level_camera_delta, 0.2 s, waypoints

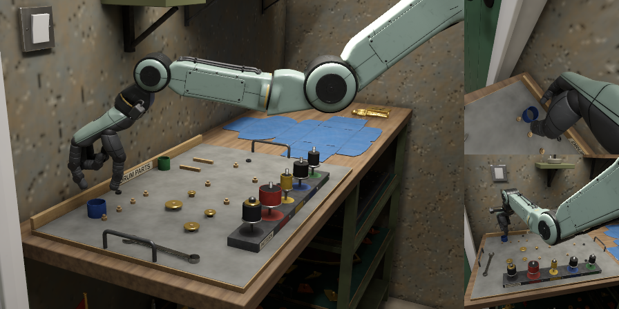R -273 428 1111, 1 100 0, -99 1 11, 29, tips 19 23 149, 20 89 150, 8 53 90, -13 48 79. Base. Camera 514, 0 31 95, 100 -1 0

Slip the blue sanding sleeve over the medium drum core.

R494507500500500502501t500499500m500500500r500500500 B500500500
